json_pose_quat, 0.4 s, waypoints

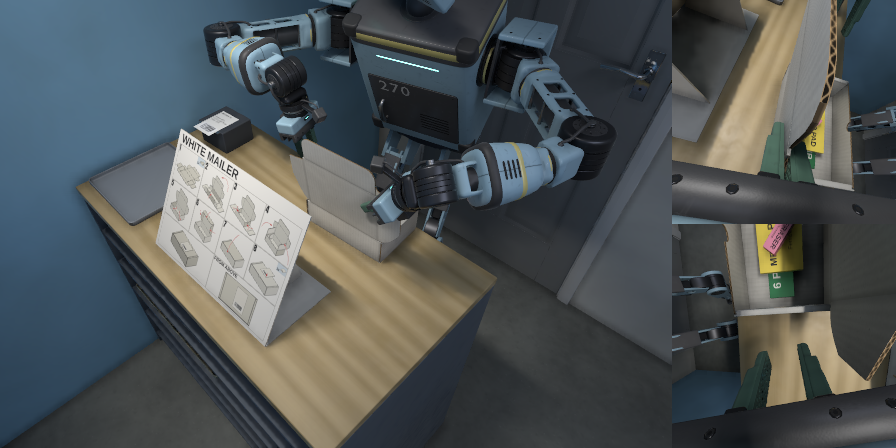R 431 -123 154, -7 18 -98, 100 1 -7, 30. L 541 105 173, -17 -71 -69, -98 15 9, 3. Base. Camera 1185 434 836, -60 -38 -71, -53 85 -2
{"right": {"position": [0.431, -0.123, 0.154], "rotation": [0.091, -0.703, -0.704, -0.040], "gripper": 0.030}, "left": {"position": [0.541, 0.105, 0.173], "rotation": [0.326, 0.612, -0.685, 0.223], "gripper": 0.003}, "base": [0.000, 0.000, 0.000]}

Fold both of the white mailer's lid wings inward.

{"right": {"position": [0.516, -0.167, 0.173], "rotation": [0.146, -0.753, -0.635, -0.095]}, "left": {"position": [0.541, 0.105, 0.170], "rotation": [0.326, 0.612, -0.686, 0.222], "gripper": 0.000}}
